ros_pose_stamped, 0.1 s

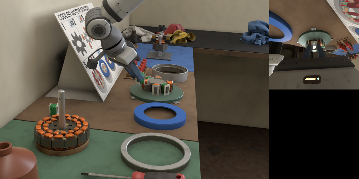R 583 -205 80, -50 -40 -77, 61 -79 0, 22. Camera 581 747 382, 1 -94 -34, -100 -2 5
pose: {position: {x: 0.5831, y: -0.2050, z: 0.0798}, orientation: {x: 0.890, y: 0.305, z: -0.321, w: 0.112}}
gripper: {position: 0.0221}

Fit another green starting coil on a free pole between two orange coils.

pose: {position: {x: 0.5838, y: -0.2058, z: 0.0505}, orientation: {x: 0.889, y: 0.306, z: -0.321, w: 0.113}}
gripper: {position: 0.0131}
